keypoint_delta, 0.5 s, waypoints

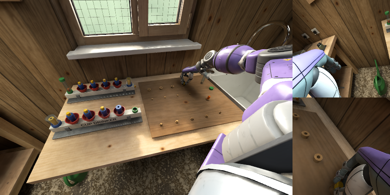R 270 431 601, 0 100 0, -69 0 72, 6, tips 15 35 124, 25 56 126, 6 57 125, -10 40 63. L -476 134 -107, 0 100 0, 69 0 -72, 96, tips 15 12 123, 21 -106 124, 4 -106 125, -13 -107 122. Base. Head -44 44. Camera 474, 0 70 72, 100 0 0

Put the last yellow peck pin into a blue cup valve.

R467459477495500504503500495t501508498i498494498m500497499r500500496 B500500500
